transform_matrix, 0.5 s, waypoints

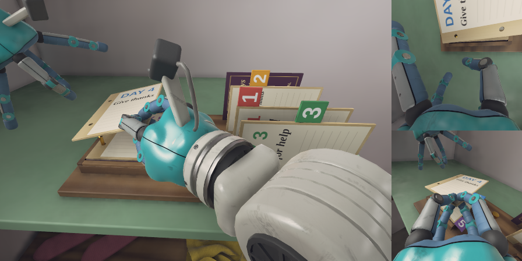R 363 131 102, 60 79 -14, 61 -56 -56, 1, tips 0 -7 122, 7 0 123, 0 7 123, -7 0 122. L 424 301 112, 41 -30 -86, -64 -77 -3, 31, tips 0 23 123, 96 0 108, 0 -22 123, -96 0 108. Base. Head 12 34. Camera 164 18 233, 82 17 -55, 20 -98 0
right matrix: 0.515 0.609 0.603 0.363 -0.254 -0.563 0.786 0.131 0.819 -0.558 -0.135 0.102; gripper: 0.001; thumb: 0.000 -0.007 0.122; index: 0.007 0.000 0.123; middle: 0.000 0.007 0.123; ring: -0.007 0.000 0.122
left matrix: 0.652 -0.641 0.405 0.424 -0.565 -0.767 -0.303 0.301 0.505 -0.031 -0.862 0.112; gripper: 0.031; thumb: 0.000 0.023 0.123; index: 0.096 0.000 0.108; middle: 0.000 -0.022 0.123; ring: -0.096 0.000 0.108
base: 0.000 0.000 0.000
head: 0.201 0.586

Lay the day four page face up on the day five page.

right matrix: 0.528 0.569 0.631 0.369 -0.290 -0.577 0.763 0.135 0.798 -0.586 -0.140 0.091; gripper: 0.000; thumb: 0.000 0.011 0.109; index: -0.019 0.000 0.102; middle: 0.000 -0.021 0.102; ring: 0.017 0.000 0.103
left matrix: 0.652 -0.641 0.405 0.425 -0.566 -0.767 -0.303 0.300 0.505 -0.031 -0.862 0.112; gripper: 0.032; index: 0.097 0.000 0.108; ring: -0.097 0.000 0.108
